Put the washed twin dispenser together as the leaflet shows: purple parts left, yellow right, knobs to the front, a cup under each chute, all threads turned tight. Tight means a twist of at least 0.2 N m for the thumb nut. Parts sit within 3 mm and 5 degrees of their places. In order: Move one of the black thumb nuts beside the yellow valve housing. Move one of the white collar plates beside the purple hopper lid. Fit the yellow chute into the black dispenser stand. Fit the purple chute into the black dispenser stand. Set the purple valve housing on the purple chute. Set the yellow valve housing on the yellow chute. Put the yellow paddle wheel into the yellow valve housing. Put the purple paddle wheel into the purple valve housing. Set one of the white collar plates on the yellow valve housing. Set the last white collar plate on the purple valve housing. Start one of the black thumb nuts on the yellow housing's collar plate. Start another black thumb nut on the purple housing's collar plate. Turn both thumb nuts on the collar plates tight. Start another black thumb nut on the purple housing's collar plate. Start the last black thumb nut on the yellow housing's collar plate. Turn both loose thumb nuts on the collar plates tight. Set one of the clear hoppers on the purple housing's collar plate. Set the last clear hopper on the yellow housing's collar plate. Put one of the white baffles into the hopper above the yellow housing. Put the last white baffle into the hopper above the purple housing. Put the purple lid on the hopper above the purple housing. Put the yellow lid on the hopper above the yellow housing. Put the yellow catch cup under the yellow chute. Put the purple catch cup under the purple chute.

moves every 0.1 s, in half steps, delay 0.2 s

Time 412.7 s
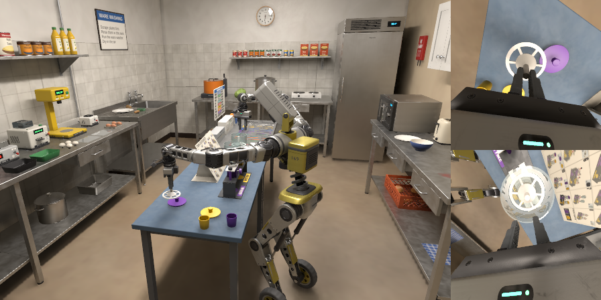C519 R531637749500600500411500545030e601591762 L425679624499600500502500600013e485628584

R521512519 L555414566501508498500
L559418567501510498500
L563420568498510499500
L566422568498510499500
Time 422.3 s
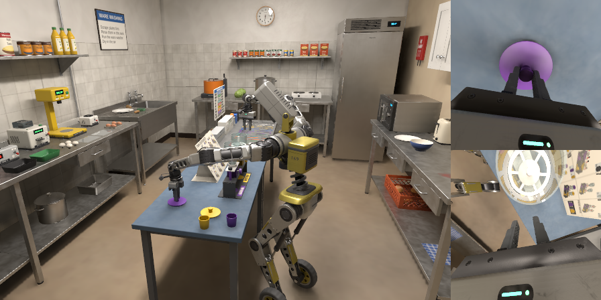C519 R536639754500600500411500545030e607593765 L424715650500600500522500597026e476634607

L535392533498500499500
L544390538
L550392540
L553392542
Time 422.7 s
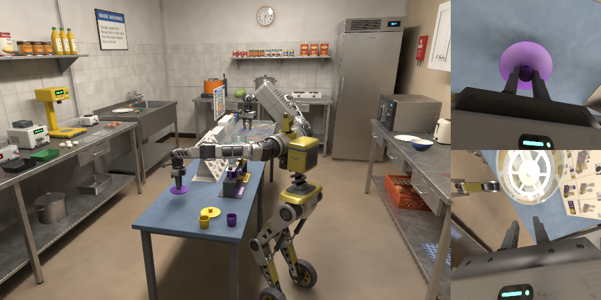C519 R536639754500600500411500545030e607593765 L431691657499600500522500597026e477624603

L558394543e508460503
L563396543e507456511
L566398542e506460515
L570400543e507458521
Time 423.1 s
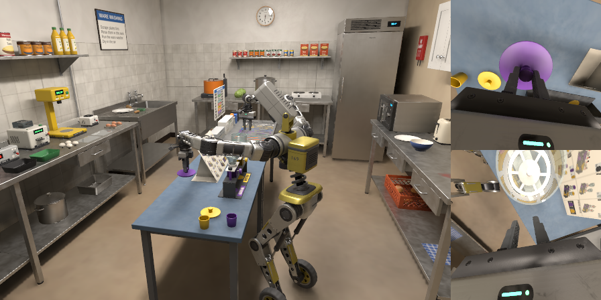C519 R536639754500600500411500545030e607593765 L442671665499600500522500597026e479616603

L576406540e508456522
L581410539e511454524
L587416538
L593420538
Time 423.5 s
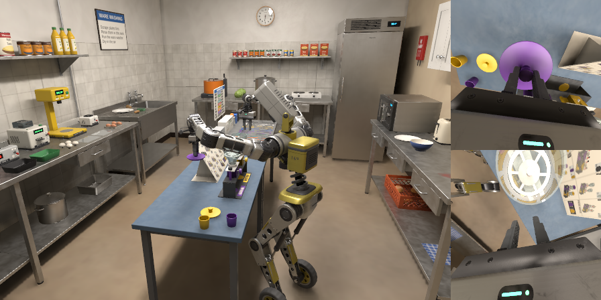C519 R536639754500600500411500545030e607593765 L458649674500600500522500597026e481606608

L598428537
L605438535e521452532
L612454530e523454529
L615470525e522462527
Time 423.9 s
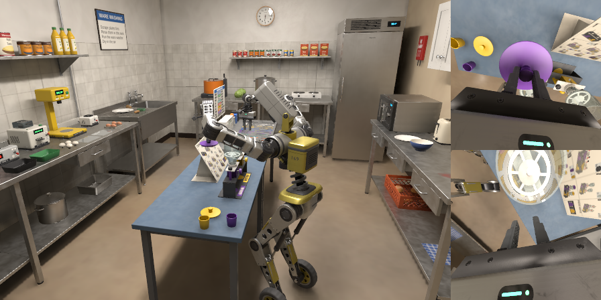C519 R536639754500600500411500545030e607593765 L479633682500600500522500597026e484596614

L606496518e515474522
L588518511e509484517
L557530505e503494510
L529532502
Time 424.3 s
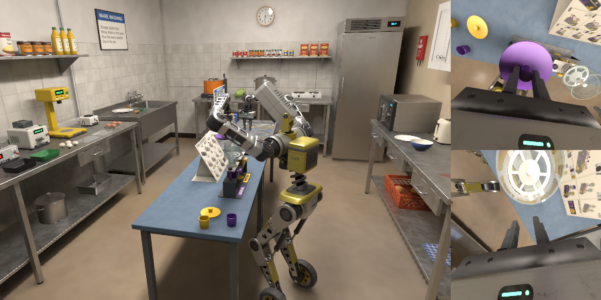C519 R536639754500600500411500545030e607593765 L502628687499600500522501597026e488590619

L510520500
L502506501
hold
hold
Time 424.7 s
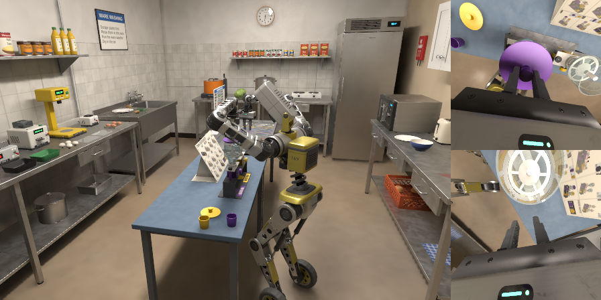C519 R536639754500600500411500545030e607593765 L508633688500600500522500597026e487590620

hold
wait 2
L501510498
L501522498
L500526497
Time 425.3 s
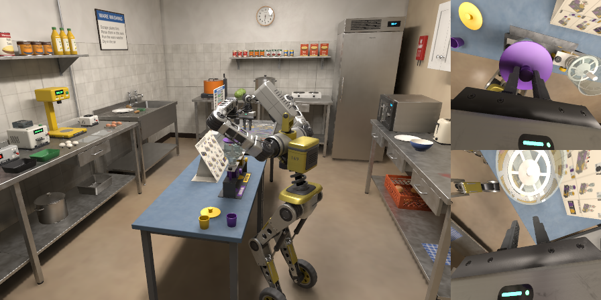C519 R536639754500600500411500545030e607593765 L508634688500600500522500597026e487591620

L498522499
L500512500
hold
hold
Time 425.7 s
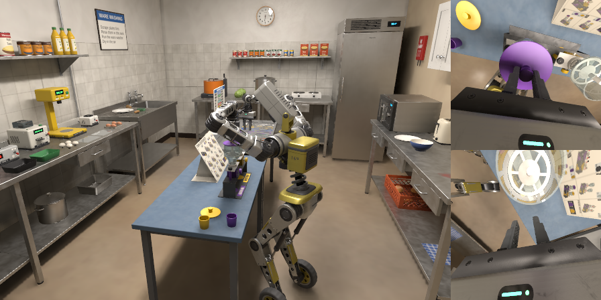C519 R536639754500600500411500545030e607593765 L508639687500600500522500597026e486592619

L500502500498500499517
hold
hold
hold
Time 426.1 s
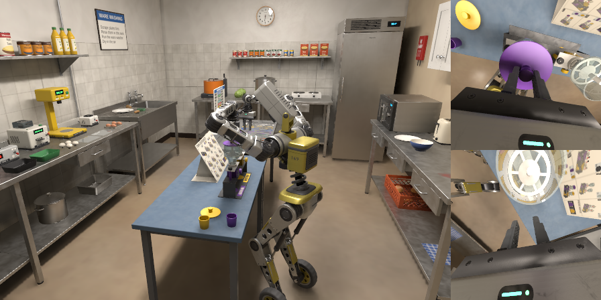C519 R536639754500600500411500545030e607593765 L508639687500600500522500597043e486593620

R506492505 L500490500
R518480512 L500474500
R530458524 L496462505
R538434535 L491456511e514480508
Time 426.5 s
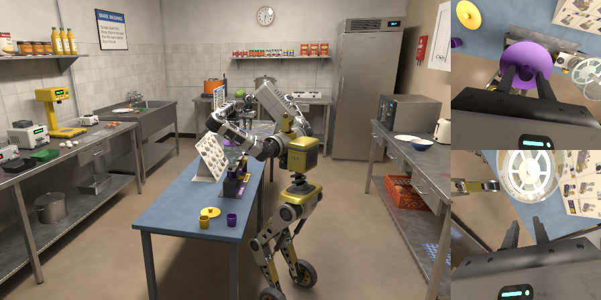C519 R538637755500600500411500545030e609593766 L508636687501600500522500597043e486592620

R538420543 L476458530
R533418539 L456466552
R524434531e511472480 L445478563
R515454522e507468475 L443490562
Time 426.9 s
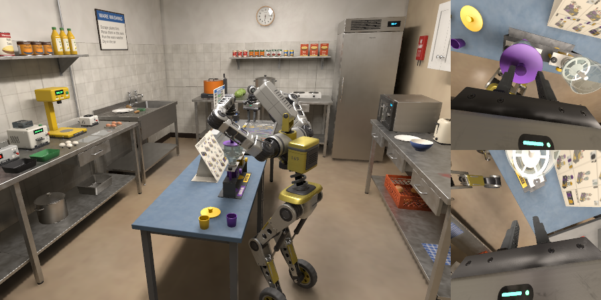C519 R546621763499600500411500545030e614589764 L503627694501600499522500597043e488589625

R510472513e505478481 L456496549
R503488505 L469502536
L481504521
L491502508
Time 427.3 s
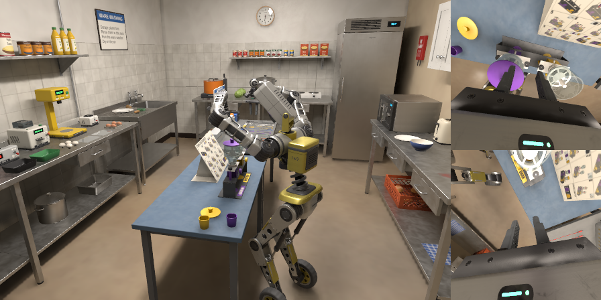C519 R548614766500600500411500545030e615585761 L493626705501600499522501597043e489590636

hold
hold
hold
B500500501
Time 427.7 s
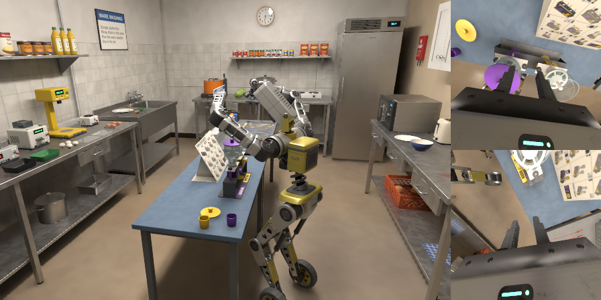C519 R548614766500600500411500545030e615585761 L492626706501600499522501597043e489590637

B500500505
B500500511
B500500518
B500500524
B500500529
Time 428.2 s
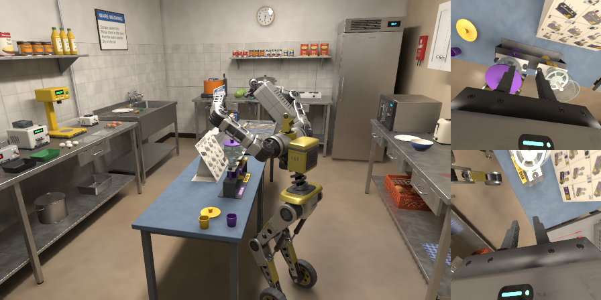C519 R545614765500600500410500543030e612585761 L491626703500600499520500598043e490590633

B500500534
R498500499 B500500540
B500500545
L500500497 B500500550
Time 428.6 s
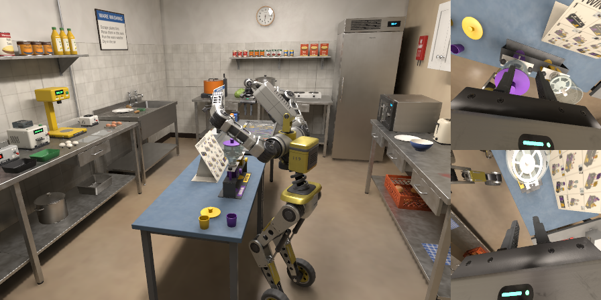C519 R535614760500600500406500534030e601585762 L487626693500600500511500599043e493590623

B500500555
B500500559
B500500563
B500500567
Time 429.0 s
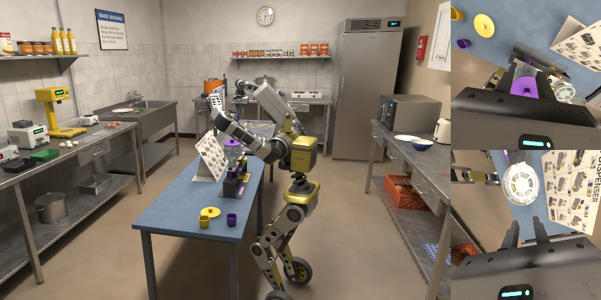C519 R519614749500600500402500519030e583585762 L482626675501600500495500600043e500590606

R498500499 B500500570
B500500573
B500500576
B500500579
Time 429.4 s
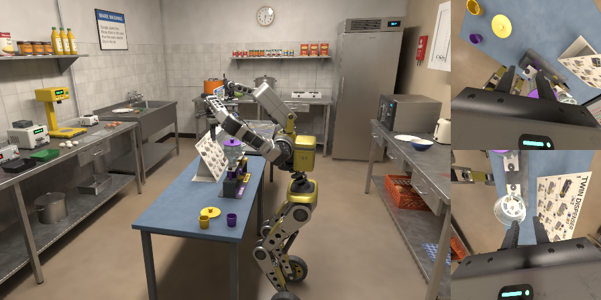C519 R501614731500600500400500498030e560585757 L480626651501600500474500597043e512590587

B500500581
B500500582
B500500583
L501500498 B500500584
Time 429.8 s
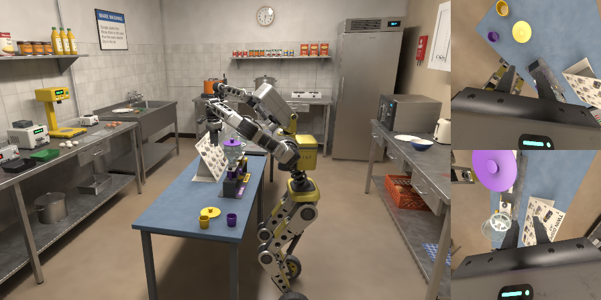C519 R486614706500600500404500474030e537585745 L485626624501600500452500587043e532590568

B500500585
B500500585
B500500584
B500500582
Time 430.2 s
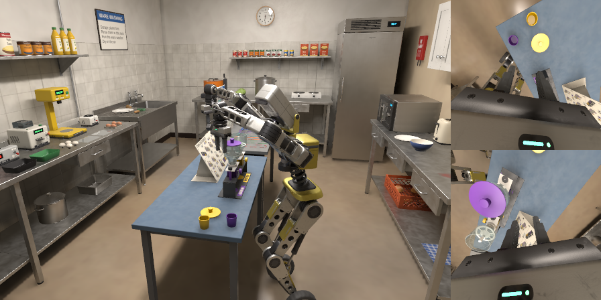C519 R476614676500600500414500450030e515585727 L497626596501600500431500572043e557590555

B500500581
B500500579
B500500577
B500500575
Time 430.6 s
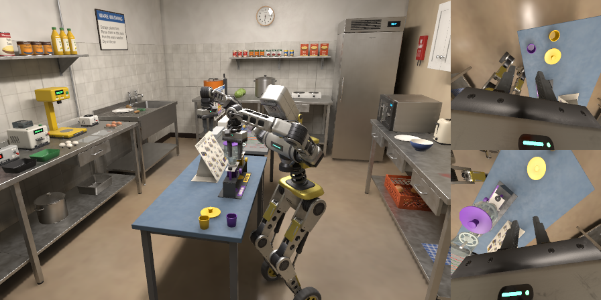C519 R475614646500600500429500430030e500585705 L515626574501600500415500552043e583590548

B500500572
B500500568
L499500502 B500500565
B500500561
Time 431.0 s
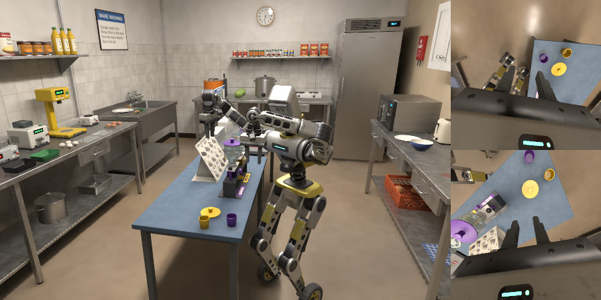C519 R480614619500600500447500415030e492585683 L535626558500600501405500532043e607590548

B500500556
B500500552
R499500502 B500500547
B500500542
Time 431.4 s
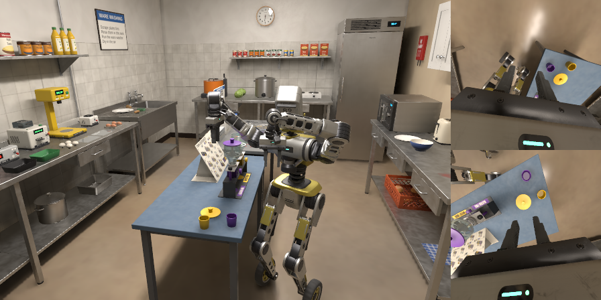C519 R489614599500600500463500407030e489585664 L554626548500600501401500514043e625590552

B500500536
B500500531
L497500500 B500500525
R499500502 B500500520
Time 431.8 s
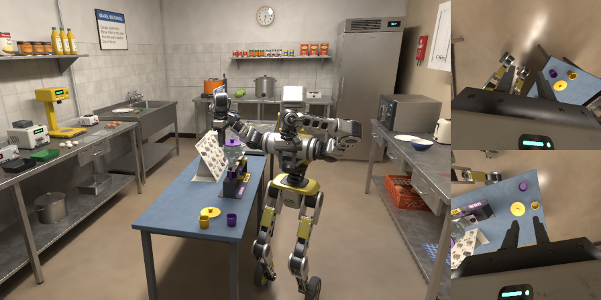C519 R496614586500600500475500403030e488585652 L568626544500600501400500502043e637590556

B500500514
B500500508
hold
hold
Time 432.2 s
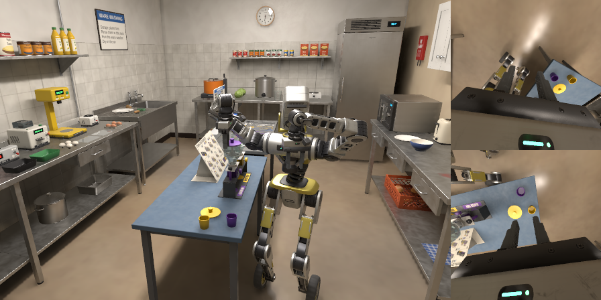C519 R500614581500600500480500402030e488585647 L573626543500600501400500496043e641590558

R496518499500502500500
R492538497500504500500
R487564494502508501500
R481584492500512503500
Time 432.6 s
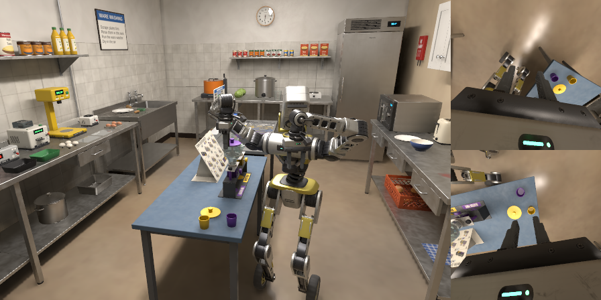C519 R500616581500600500479500402030e487586648 L574626543500600501400500496043e641590558

R478598493502512507500
R475604493503514510540
R474604494504516514540
R471604495506518518540e494518482
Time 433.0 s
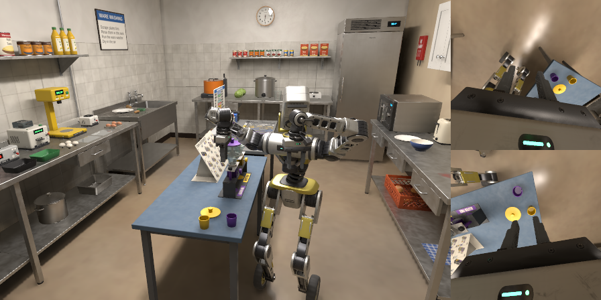C519 R496635579496600502471500404030e482593648 L573626543500600501400500496043e641590558

R471602495509518525512
R471600498512518530500
R467598500517518534500
R466596501520518536500e515540433
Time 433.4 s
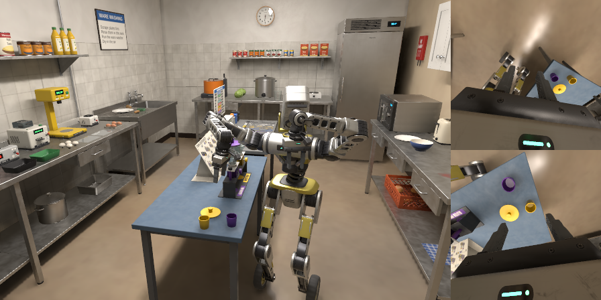C519 R489658578481598509458500409080e482597641 L574626543500600501400500496043e641590558

R466596501523518541500e524552422
R465594503528518545500
R465590505531518548500
R465586505534518547500e556590409
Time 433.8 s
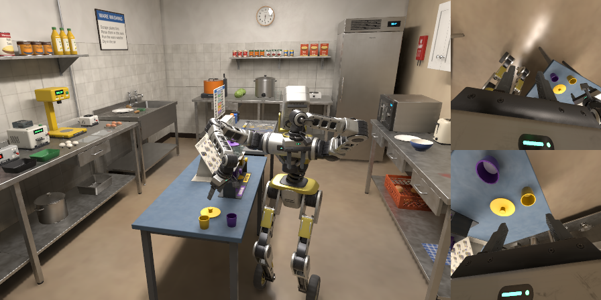C519 R482680578457585529446501416080e488607624 L573626543500600501400500496043e641590558

R469576506535516546500e554610425
R474562507532512540500
R482544506525508530500
R490526503518506519500
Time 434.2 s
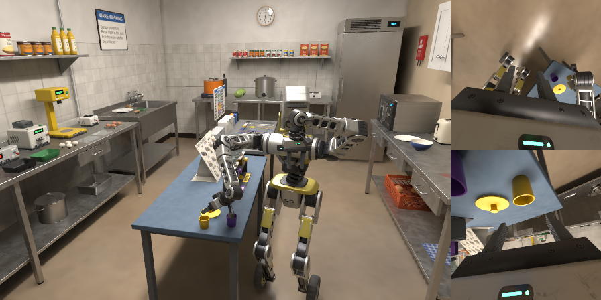C519 R475698580437556554435500424080e500629607 L573626543500600501400500496043e641590558

R496512502510502510500e515540491
R499504502
R499500502500500500500
hold
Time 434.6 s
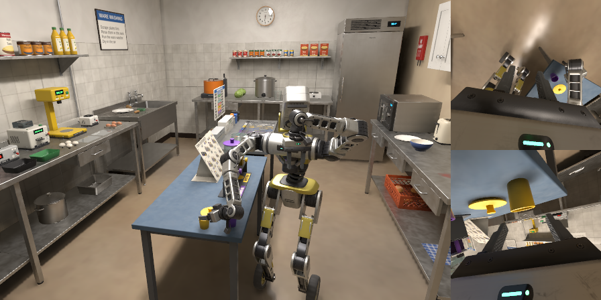C519 R473703580433540562432500426080e504639605 L574626543500600501400500496043e641591558

hold
hold
hold
R494514508
R488530516
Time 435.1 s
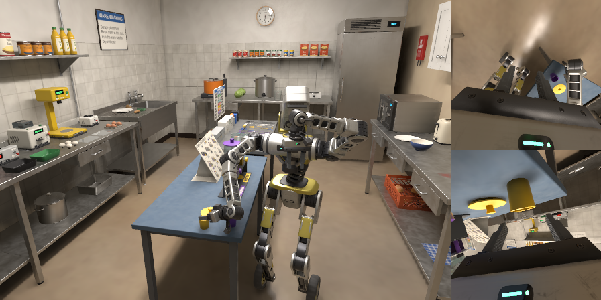C519 R473703580433541562432500426080e504638605 L574626543500600501400500496043e641590558

R486542517
R486548514e493540512
R486544512e493542512
R488536511e497534508
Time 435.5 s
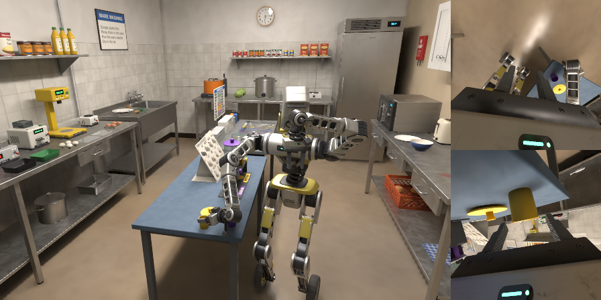C519 R470711584433541562432500426080e503644606 L574626543500600501400500496043e641590558

R493520505e498518506
R499506502
hold
R501500498500500500460
